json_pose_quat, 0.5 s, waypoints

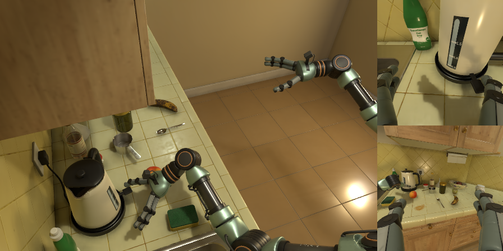R 741 121 298, 30 95 -12, 95 -28 13, 126, tips 0 -75 146, 12 74 147, -12 74 147. L 521 718 83, -8 85 -53, 100 3 -9, 126, tips 0 85 139, 12 -84 141, -12 -84 141. Camera -16 715 948, 67 -24 -71, -33 -94 0
{"right": {"position": [0.741, 0.121, 0.298], "rotation": [0.354, -0.573, -0.483, -0.560], "gripper": 0.126, "thumb": [0.000, -0.075, 0.146], "index": [0.012, 0.074, 0.147], "middle": [-0.012, 0.074, 0.147]}, "left": {"position": [0.521, 0.718, 0.083], "rotation": [0.375, -0.623, -0.614, -0.308], "gripper": 0.126, "thumb": [0.000, 0.085, 0.139], "index": [0.012, -0.084, 0.141], "middle": [-0.012, -0.084, 0.141]}}

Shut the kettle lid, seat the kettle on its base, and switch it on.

{"left": {"position": [0.522, 0.720, 0.054], "thumb": [0.000, 0.086, 0.139], "index": [0.012, -0.084, 0.140], "middle": [-0.012, -0.084, 0.140]}}
